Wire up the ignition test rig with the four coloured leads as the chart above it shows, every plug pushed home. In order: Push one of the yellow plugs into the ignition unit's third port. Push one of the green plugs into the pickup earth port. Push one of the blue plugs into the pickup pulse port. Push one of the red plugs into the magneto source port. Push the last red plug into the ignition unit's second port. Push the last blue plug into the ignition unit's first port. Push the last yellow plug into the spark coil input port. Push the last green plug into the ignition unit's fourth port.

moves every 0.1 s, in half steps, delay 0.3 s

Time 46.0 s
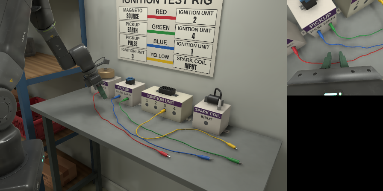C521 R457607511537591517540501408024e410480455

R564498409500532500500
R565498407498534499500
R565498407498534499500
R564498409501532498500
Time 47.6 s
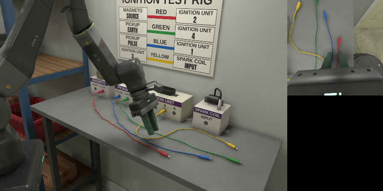C521 R513610433534591478445500416024e445479429

R508514484498508499500
R502506494
hold
hold
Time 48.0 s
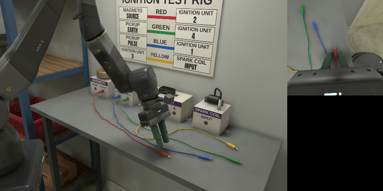C521 R519615424530592473434500425024e454484427

R498498499
hold
hold
hold
R496498499
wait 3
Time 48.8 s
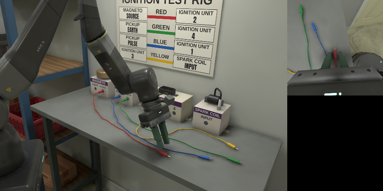C521 R520615424530591473434500425024e455484427

R500512500
R500524500
R500534500
R500534500
R498528499
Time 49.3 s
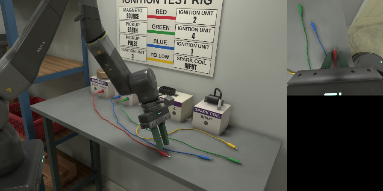C521 R520617424530591473434499425024e456485427

R497518501
R498508499
R498502499
hold
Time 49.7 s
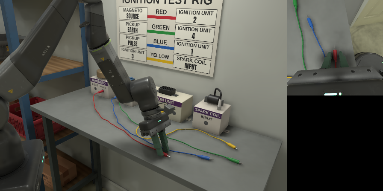C521 R520624424530591473434499425024e461489429

R498500499500502500476
hold
hold
hold
